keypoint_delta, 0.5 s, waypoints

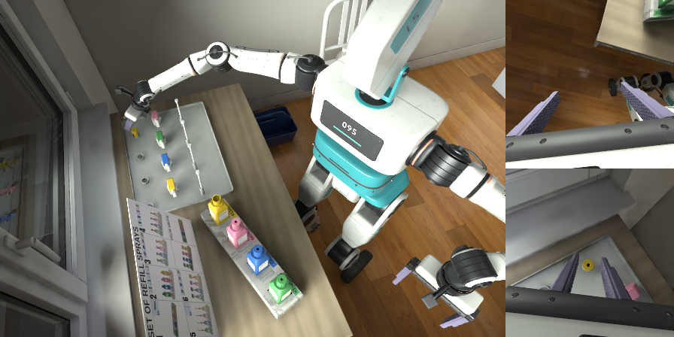R -535 1076 964, -50 85 17, 32 0 95, 44. L 406 914 209, 0 100 0, -66 0 75, 128. Base. Camera 1168, -2 83 56, 100 2 0

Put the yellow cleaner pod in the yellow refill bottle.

R500535499499498501500499501 B500500500
